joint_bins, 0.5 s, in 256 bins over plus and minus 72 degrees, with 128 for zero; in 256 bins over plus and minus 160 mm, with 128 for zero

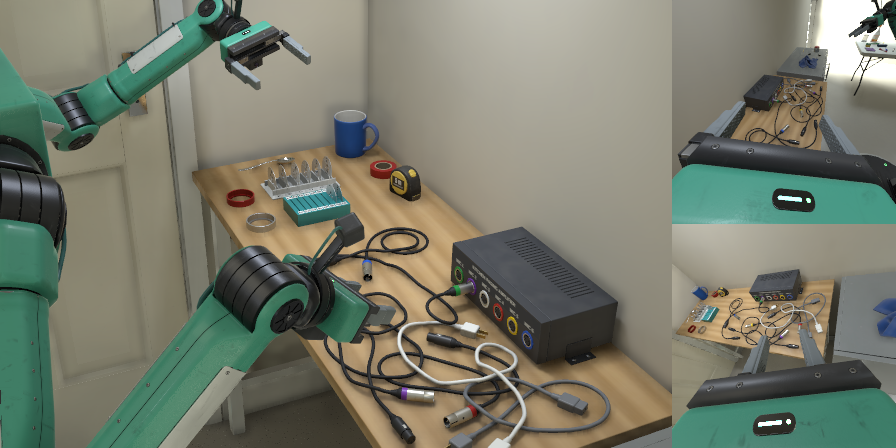R joints -24 50 61 127 -88 77 -5, 419 -508 325, 78 35 -52, 30 -94 -18, 45. L joints 46 41 -19 93 111 -73 121, 653 225 348, 23 -93 -28, -97 -18 -19, 110. Torso joints 633. Camera -27 -1276 918, 41 77 -48, 88 -47 -1

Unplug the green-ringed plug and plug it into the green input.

140 143 84 125 114 103 156 79 128 128 128 128 128 128 128 255 128
